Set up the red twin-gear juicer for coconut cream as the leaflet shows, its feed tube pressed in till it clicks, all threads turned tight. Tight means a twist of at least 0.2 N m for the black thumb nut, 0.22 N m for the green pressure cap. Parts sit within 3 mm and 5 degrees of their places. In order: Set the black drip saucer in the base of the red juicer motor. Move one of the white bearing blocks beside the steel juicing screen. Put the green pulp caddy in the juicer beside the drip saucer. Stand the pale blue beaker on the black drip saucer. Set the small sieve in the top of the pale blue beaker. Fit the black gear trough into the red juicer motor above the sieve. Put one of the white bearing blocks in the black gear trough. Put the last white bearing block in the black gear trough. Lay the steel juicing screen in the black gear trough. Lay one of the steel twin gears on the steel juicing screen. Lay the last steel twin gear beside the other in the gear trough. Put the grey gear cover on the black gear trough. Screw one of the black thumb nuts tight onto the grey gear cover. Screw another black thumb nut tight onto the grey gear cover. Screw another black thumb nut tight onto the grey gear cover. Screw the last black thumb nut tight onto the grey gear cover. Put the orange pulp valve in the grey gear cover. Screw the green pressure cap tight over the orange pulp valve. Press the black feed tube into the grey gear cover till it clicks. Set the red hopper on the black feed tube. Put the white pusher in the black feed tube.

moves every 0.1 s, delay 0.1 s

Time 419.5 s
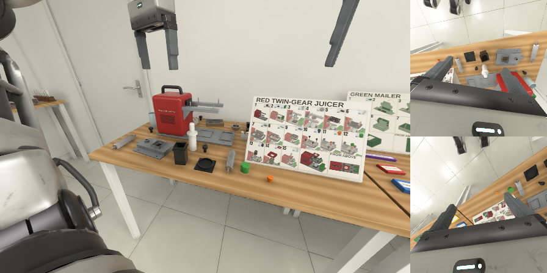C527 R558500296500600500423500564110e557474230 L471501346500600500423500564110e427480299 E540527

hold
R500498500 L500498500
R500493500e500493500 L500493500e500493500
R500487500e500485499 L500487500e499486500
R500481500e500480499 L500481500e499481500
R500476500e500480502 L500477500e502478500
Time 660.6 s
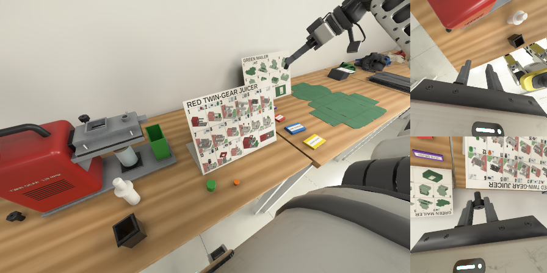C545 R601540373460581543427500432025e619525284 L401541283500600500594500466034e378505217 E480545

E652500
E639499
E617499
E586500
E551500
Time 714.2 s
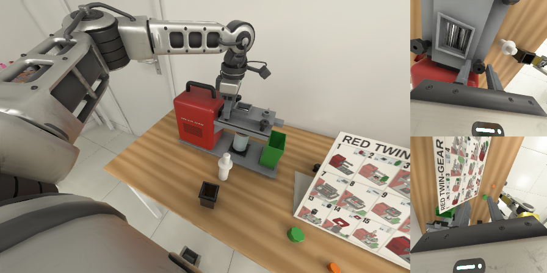C545 R605541273500600500499500400038e624507206 L520570347500600500498500400035e451512327 E526545

L500500500500446500500
L500500500500446500500
L500500500500446500500
L500500500500446500500
L500500500500445500500e502492498
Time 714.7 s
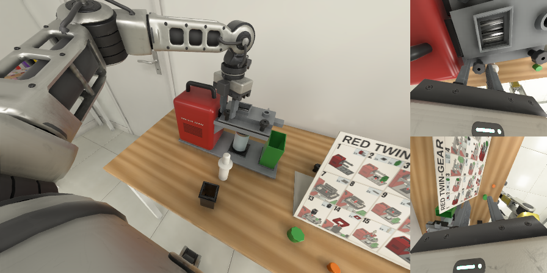C545 R605541273500600500499500400038e623507206 L520570347500600500578500437035e451510327 E526545

L500500500500445500500
L500499500500446500500
L500500500500446500500
L500500500500446500500
L500500500500446500500e502491497
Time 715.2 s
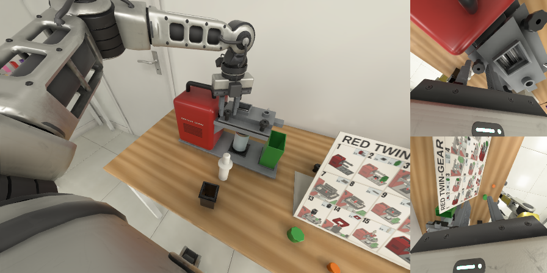C545 R605541273500600500499500400038e623507206 L520570348500600500591500542035e452506326 E526545

L500500500500446500500
L500500500500445500500
L500500500500445500500
L500500500500450500500
L500499500500469500500
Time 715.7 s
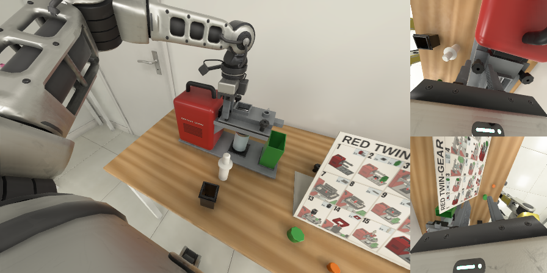C545 R605541273500600500499500400038e624507206 L520570347500600500523500597035e453502324 E526545

L500500500500488500500
hold
hold
L500500500500501500465
hold
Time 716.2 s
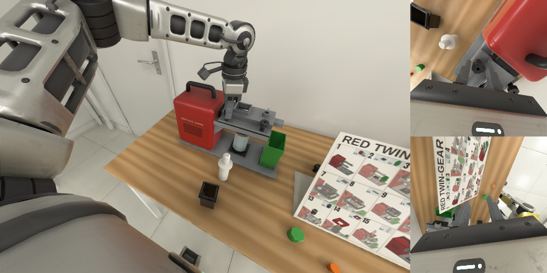C545 R605541273500600500499500400038e624507206 L520570348500600500504500600033e453502324 E526545

hold
hold
L500500501500503500500
L500500501500522500500
L500500501500543500500
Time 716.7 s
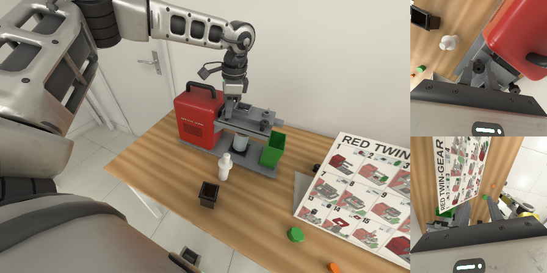C545 R605541273500600500499500400038e624507206 L520570347500600500517500598024e453503325 E526545

L500500501500553500500e498506502
L500500501500555500500
L500500501500555500500
L500500501500554500500
L500500501500554500500
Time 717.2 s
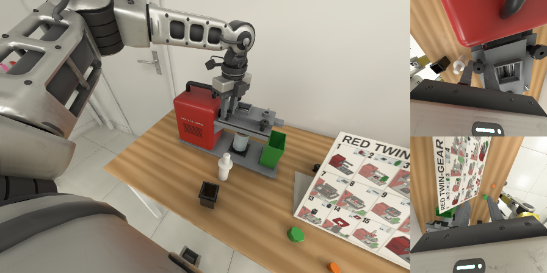C545 R605541273500600500499500400038e624507206 L520570347500600500592500539024e452506326 E526545

L500500501500555500500
L500500501500555500500e499504501
L500500501500554500500
L500500501500554500500
L500500501500555500500
